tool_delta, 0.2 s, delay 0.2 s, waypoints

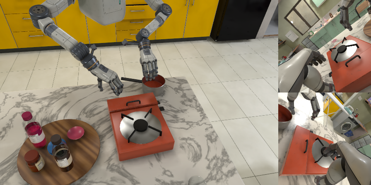R -123 628 738, 4 100 -8, 98 -5 -17, 70, tips 15 4 124, 21 89 126, 4 90 125, -13 90 122, -27 90 109. L 49 645 873, 8 93 -34, -19 35 91, 70, tips 15 -5 125, 21 -89 126, 4 -89 126, -13 -90 122, -28 -92 108. Camera 845, 1 66 75, 100 -2 0

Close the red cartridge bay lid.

done
